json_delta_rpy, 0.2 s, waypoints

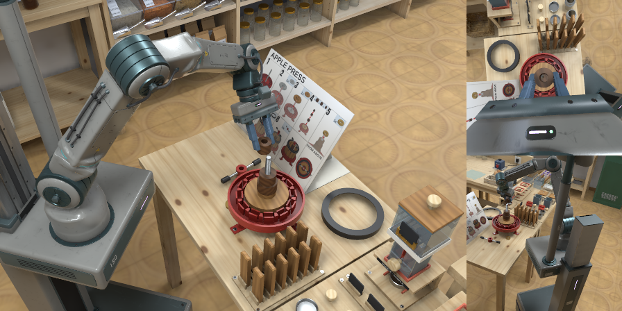R 477 267 1077, 36 -34 -87, -69 -73 0, 35. Base. Camera 647 -653 1936, -19 69 -70, 97 26 0

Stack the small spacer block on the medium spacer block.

{"arm": {"position": {"x": 12.5, "y": 3.6, "z": -12.2}, "rotation": {"roll": -0.4, "pitch": -0.3, "yaw": 0.4}, "grip": 0.00}, "base": {"forward": 0.1, "left": 0.0, "turn_left": -0.1}}
